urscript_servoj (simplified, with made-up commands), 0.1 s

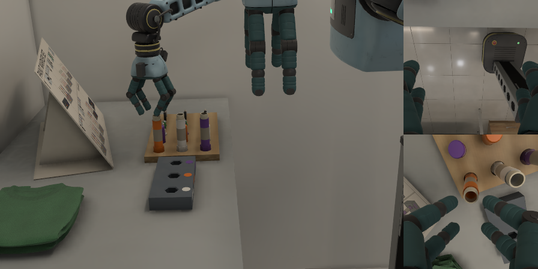R joints 81 43 -95 87 -95 79 65, 520 -212 140, 0 1 -100, -94 35 1, 27, tips 18 -22 131, 19 21 130, -19 21 130, -19 -22 131. L joints 114 97 -83 132 -70 115 -51, 292 361 377, 0 0 -100, 0 -100 0, 112, tips 19 66 131, 19 -66 131, -19 -66 131, -19 66 131. Torso joints 791. Base. Camera 362 1048 560, 3 -93 -37, -100 -2 -4
right: servoj([1.4202, 0.7497, -1.6592, 1.5130, -1.6664, 1.3712, 1.1335])
right: rq_move(194)
right: set_thumb([0.018, -0.022, 0.131])
right: set_index([0.019, 0.021, 0.130])
right: set_middle([-0.019, 0.021, 0.130])
right: set_ring([-0.019, -0.022, 0.131])
left: servoj([1.9980, 1.6944, -1.4408, 2.3049, -1.2167, 2.0087, -0.8840])
left: rq_move(0)
left: set_thumb([0.019, 0.066, 0.131])
left: set_index([0.019, -0.066, 0.131])
left: set_middle([-0.019, -0.066, 0.131])
left: set_ring([-0.019, 0.066, 0.131])
set_torso([0.791])
set_base([0.000, 0.000, 0.0000])

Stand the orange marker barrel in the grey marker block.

right: servoj([1.4171, 0.7532, -1.6616, 1.5153, -1.6715, 1.3672, 1.1356])
right: rq_move(184)
right: set_thumb([0.018, -0.024, 0.131])
right: set_index([0.019, 0.024, 0.131])
right: set_middle([-0.019, 0.024, 0.131])
right: set_ring([-0.019, -0.024, 0.132])
set_base([0.000, 0.000, -0.0007])
